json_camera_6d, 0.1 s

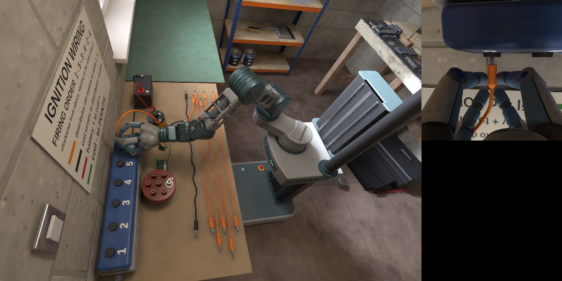R -351 -5 826, -99 10 9, -6 22 -97, 21, tips 0 -22 158, 23 0 158, 0 18 157, -19 0 157. Base. Camera 1715, 14 -54 -83
{"arm": {"position": [-0.351, -0.005, 0.826], "rotation": [0.112, 0.971, 0.209, -0.063, 0.217, -0.974], "gripper": 0.021, "thumb": [0.000, -0.022, 0.158], "index": [0.023, 0.000, 0.158], "middle": [0.000, 0.018, 0.157], "ring": [-0.019, 0.000, 0.157]}, "base": [0.000, 0.000, 0.000]}

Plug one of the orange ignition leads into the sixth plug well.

{"arm": {"position": [-0.351, -0.005, 0.826], "rotation": [0.112, 0.972, 0.209, -0.063, 0.217, -0.974], "gripper": 0.016, "thumb": [0.000, -0.022, 0.158], "index": [0.023, 0.000, 0.158], "middle": [0.000, 0.012, 0.158], "ring": [-0.014, 0.000, 0.158]}, "base": [0.000, 0.000, 0.000]}
